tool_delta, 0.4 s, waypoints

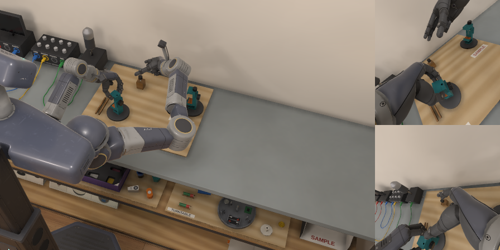R -147 1227 1282, -86 50 11, 30 33 90, 96, tips 15 -11 123, 23 104 125, 6 106 126, -10 40 66, -21 39 60. L -263 1310 1212, 20 97 -15, -59 0 -81, 30, tips 15 -24 124, 23 -68 125, 6 -70 125, -10 -43 56, -22 -41 51. Base. Camera 2255, 2 78 63, 100 -3 0

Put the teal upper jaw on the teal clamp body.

R495523516500472484462t500525501i501477500m500478499r500500500l500500500 L498500505499500500507t500504500i501496500m500496500r500500499l500500500 B500500500
